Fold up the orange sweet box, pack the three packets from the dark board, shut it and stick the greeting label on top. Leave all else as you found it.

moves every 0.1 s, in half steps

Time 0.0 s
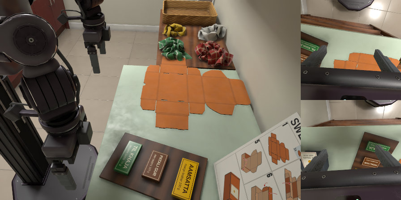C542 R460609317500600500500500600110e391518295 L458601408500600500500500600110e418491466

R498498502 L498498502
hold
L498500502500498500500
L500500500498492500500
L504498498498488498500
L506496498498484498500
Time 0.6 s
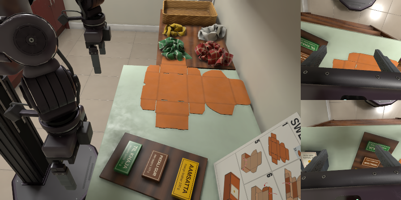C542 R460609317500600500500500600110e391518295 L458601408500600499496500600110e418491466

L508496496498480498500
L512498493496476498500
L514498491496470498500
L514496491496466498500
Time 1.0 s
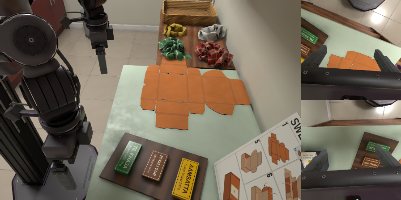C542 R460609317500600500500500600110e391518295 L461601406501600498479503598110e421492467

L516496491496462498500e512508497
L517496491494458500500e514510497
L519496489494454500500e518512499
L523494489492450498500e520514501
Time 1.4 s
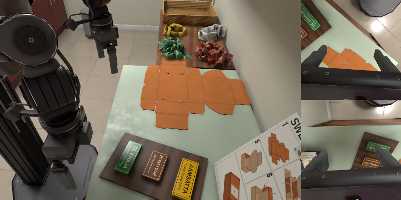C542 R460609317500600500500500600110e391518295 L465600403503600494446506584110e424494467

L525496488492446498500e522514503
L527496490492440500500e522516501
L527496490490438503500e522518501
L530496492490436503500e524520503
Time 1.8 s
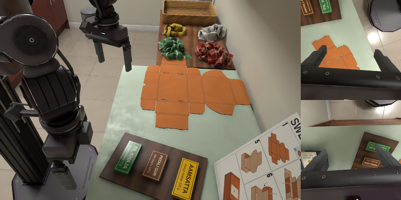C542 R460609317500600500500500600110e391518295 L471599401506599491418510557110e428497469

L532496492490432503500e526520502
L532498494490428505500e526522502
L534500496488424507500e524522503
L536500498488422507500e524524503
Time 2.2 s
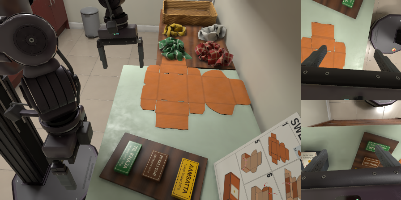C542 R460609317500600500500500600110e391518295 L479599399508599487401509506110e433502470

L536500500488422507500e524526503
L536502502488418507500e524526505
L536502506488416509500e524526505
L537504508487416511500e524528505
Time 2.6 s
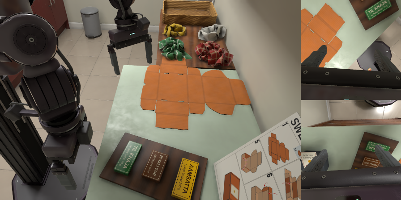C542 R460609317500600500500500600110e391518295 L488600399512598484421500439110e438507471

L537506512487414511500e524530505
L537508514487412511500e524530503
L535510516487412513500e522530503
L533512520489412513500e522532501
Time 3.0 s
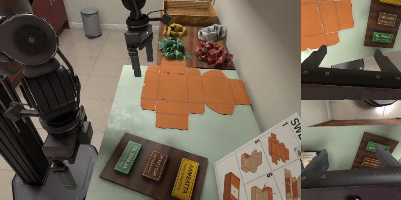C542 R460609317500600500500500600110e391518295 L497602401514598483476486404110e443513473

L533514524489410513500e522534501
L531516524489410515500e520532501
L530518526489412515500e518532501
L528520530491414513500e518534501
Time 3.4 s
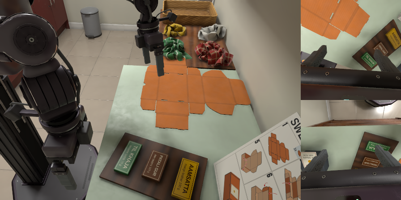C542 R460609317500600500500500600110e391518295 L505606406514598484544480413110e447520475

L526522533491414513500e518534503
L524522533491414513500e516532501
L520524535493416512500e514532499
L516526537495418512500e514532499
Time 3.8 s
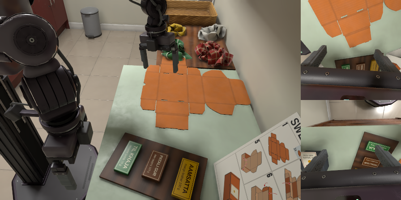C542 R460609317500600500500500600110e391518295 L511611413514598487590482460110e450527477

L514526535495422512500e512532499
L512526535495424512500e512532499
L510526537497426510500e510530499
L508526538497428510500e510528499
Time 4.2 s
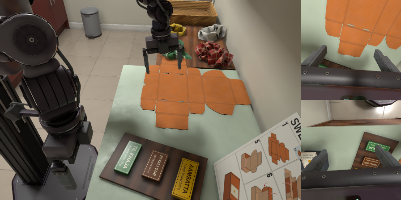C542 R460609317500600500500500600110e391518295 L514617421511599491598491518110e453533478

L504526536497432510500e508528502
L504524536498436508500
L502524534500440508500
L500522532500444508500
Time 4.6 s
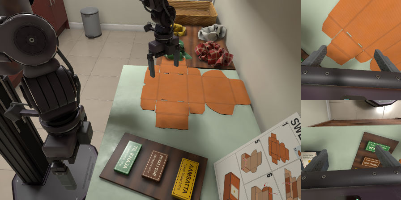C542 R460609317500600500500500600110e391518295 L515623428507600495577498563110e454539479

L498520530500448508500
L496520528500452506500
L496518526502458506500e504514492
R496498502 L495516524502462506500e503512490
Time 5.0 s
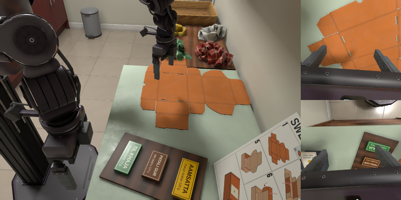C542 R460609317500600500500500600110e391518295 L515627434504600497552500585110e455543480

L495512520502466504500e504512492
L495512518502472504500
L495510516502478502500
L497508512500482502500
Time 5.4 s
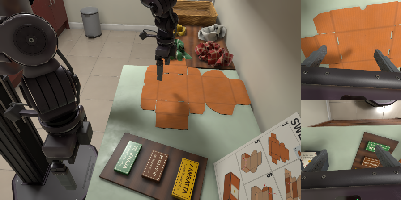C542 R460609317500600500500500600110e391518295 L515631438501600500528500596110e455545481

L497506510500486502500
L494502506500492500500
L494500504500496500500
hold
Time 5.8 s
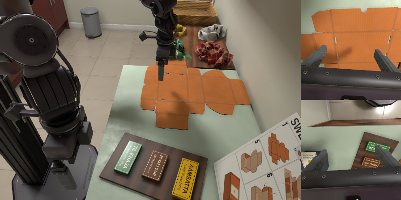C542 R460609317500600500500500600110e391518295 L515632439500600500521500598110e455546481

hold
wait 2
L496498502
L494498504
hold
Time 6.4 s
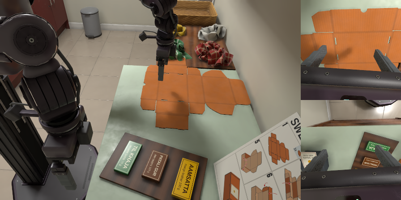C542 R460609317500600500500500600110e391518295 L514632439500600500521500598110e455546481

L496498502
hold
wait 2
R496498500
R496500498502502498500
